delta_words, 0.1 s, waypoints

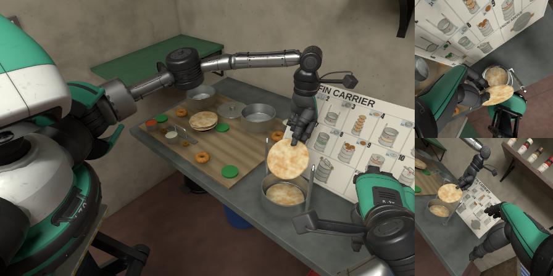R 222 428 320, 14 92 36, 34 -39 86, 96, tips 15 -12 123, 21 106 124, 4 106 125, -13 107 122, -28 104 102. L 190 501 612, -49 71 -51, -48 -70 -52, 2, tips 15 -38 124, 23 -54 125, 6 -55 124, -10 -43 56, -22 -42 51. Base. Camera 706, -6 60 80, 99 10 0

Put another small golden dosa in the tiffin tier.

R down 1 near 1 cw 1t500500500i500500500r500500500 L left 2 down 64 tipaway 0 close 2t501490497i500503499m500503499r501500500l501501501 B500500499
